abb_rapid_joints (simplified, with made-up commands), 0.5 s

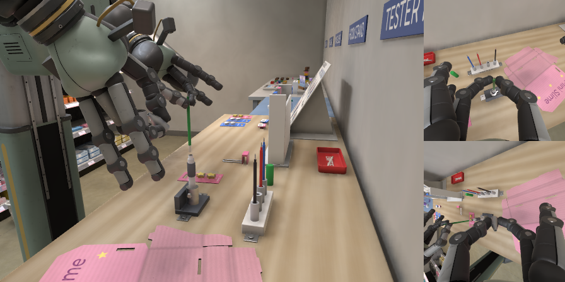R joints 115 67 -122 87 -47 35 -155, 617 -362 1052, 30 58 -76, 21 -82 -54, 6, tips 0 -12 144, 23 85 143, 0 12 146, -23 87 141. L joints 51 -1 -76 105 33 -98 122, 551 -163 1049, 74 -17 -65, -26 -97 -4, 1, tips 0 10 145, 23 -81 144, 0 -9 147, -23 -81 144. Torso joints 760. Camera 838 -689 1134, -39 88 -27, 92 40 -3
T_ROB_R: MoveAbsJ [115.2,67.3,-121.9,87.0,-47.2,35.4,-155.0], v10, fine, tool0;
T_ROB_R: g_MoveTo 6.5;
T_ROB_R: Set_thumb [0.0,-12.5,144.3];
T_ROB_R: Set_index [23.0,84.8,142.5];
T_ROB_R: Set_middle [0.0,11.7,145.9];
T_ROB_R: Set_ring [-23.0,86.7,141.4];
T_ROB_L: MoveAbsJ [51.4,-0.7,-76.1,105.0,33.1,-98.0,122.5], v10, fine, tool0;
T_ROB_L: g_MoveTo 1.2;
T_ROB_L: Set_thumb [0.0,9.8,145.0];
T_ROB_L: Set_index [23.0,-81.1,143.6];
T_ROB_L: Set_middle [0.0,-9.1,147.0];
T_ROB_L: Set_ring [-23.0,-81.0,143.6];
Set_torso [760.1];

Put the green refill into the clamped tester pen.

T_ROB_R: g_MoveTo 0.0;
T_ROB_R: Set_thumb [0.0,7.2,134.5];
T_ROB_R: Set_index [23.0,84.7,142.6];
T_ROB_R: Set_middle [0.0,-16.6,129.7];
T_ROB_R: Set_ring [-23.0,86.6,141.5];
T_ROB_L: MoveAbsJ [50.9,-0.3,-77.0,104.7,33.4,-96.9,122.9], v20, fine, tool0;
T_ROB_L: g_MoveTo 0.0;
T_ROB_L: Set_thumb [0.0,3.8,142.7];
T_ROB_L: Set_index [23.0,-80.8,143.5];
T_ROB_L: Set_middle [0.0,1.1,142.8];
T_ROB_L: Set_ring [-23.0,-80.7,143.6];
